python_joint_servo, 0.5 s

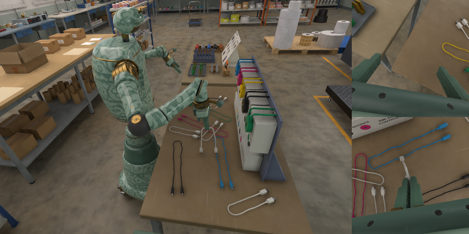R joints 29 71 -15 115 112 -123 89, 413 -433 1077, 20 -8 -98, -31 -95 1, 3. L joints -31 52 30 140 68 -82 49, 365 404 1037, 66 1 -76, 1 -100 0, 110. Torso joints 410. Base. Camera 227 -1158 1674, 4 81 -58, 99 -9 -5
right.servo_j([0.505, 1.232, -0.265, 2.015, 1.947, -2.153, 1.556])
right.gripper.move(0.003)
left.servo_j([-0.537, 0.901, 0.530, 2.444, 1.183, -1.430, 0.855])
left.gripper.move(0.110)
torso.move(0.410)
base.move(0.000, 0.000, 0.000)

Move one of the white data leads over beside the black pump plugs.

right.servo_j([-0.010, 1.313, 0.191, 1.849, 1.902, -1.968, 1.173])
right.gripper.move(0.000)
left.servo_j([-0.537, 0.900, 0.528, 2.443, 1.180, -1.429, 0.854])
